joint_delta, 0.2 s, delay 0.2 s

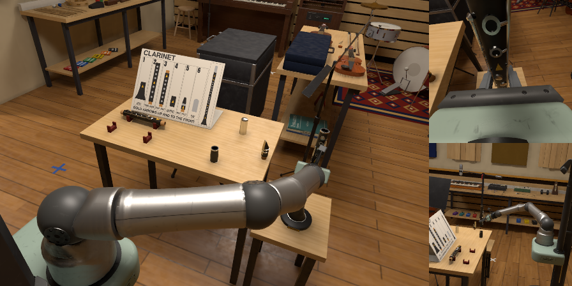R joints 70 81 57 65 -3 11 -69, 708 -459 772, 87 -2 -49, -2 -100 0, 30. Torso joints 432. Base. Camera -228 -403 1467, 77 28 -58, 38 -92 6

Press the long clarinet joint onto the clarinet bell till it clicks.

R500511506495498500495470 B500500500
